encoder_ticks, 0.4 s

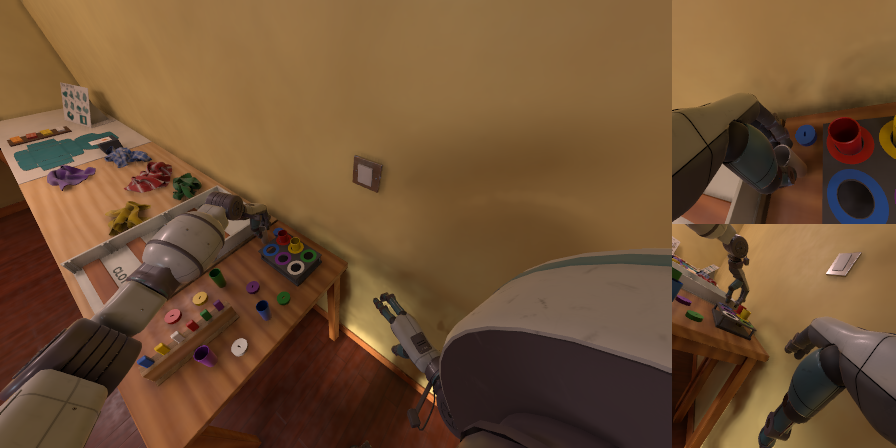R joints -46 -3 14 138 23 -8 -13, 279 -308 73, 57 -10 -82, 80 -14 58, 119, tips 21 -14 152, 30 130 154, 6 130 154. L joints 70 10 -64 61 49 -53 6, 846 -117 74, 0 0 -100, -77 64 1, 28, tips 21 -33 153, 34 -81 155, 9 -83 154. Torso joints 540. Camera 135 -43 742, 61 -37 -70, -52 -85 0
1530,2015,2211,3623,2314,1953,1902,119,21,-14,152,30,130,154,6,130,154,2841,2157,1323,2744,2603,1447,2111,28,21,-33,153,34,-81,155,9,-83,154,540

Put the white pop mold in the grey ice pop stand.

1530,2015,2211,3625,2314,1953,1902,119,21,-14,152,30,130,154,6,130,155,2852,2177,1316,2804,2598,1416,2151,13,23,-47,150,33,-73,153,8,-77,152,540
